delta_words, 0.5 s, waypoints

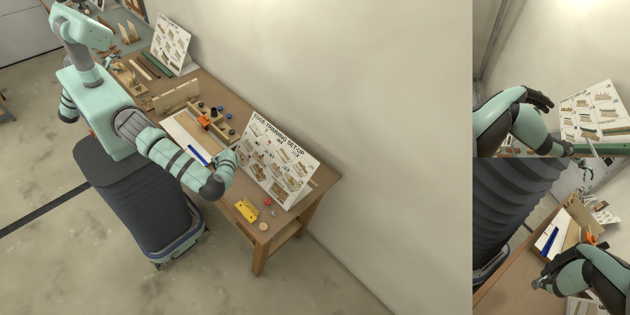R -95 1088 756, 1 100 0, -56 0 83, 0, tips 13 34 104, 20 48 106, 6 45 105. L -697 930 1412, 51 61 61, 0 71 -70, 60, tips 12 -3 104, 18 -76 105, 4 -76 105. Base. Camera 1182, 0 80 61, 100 0 0

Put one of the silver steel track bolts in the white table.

R left 48 down 6 away 60 ccw 34t501502499i499498499 L right 0 open 1t500500500i500500500m500499500 B500500500
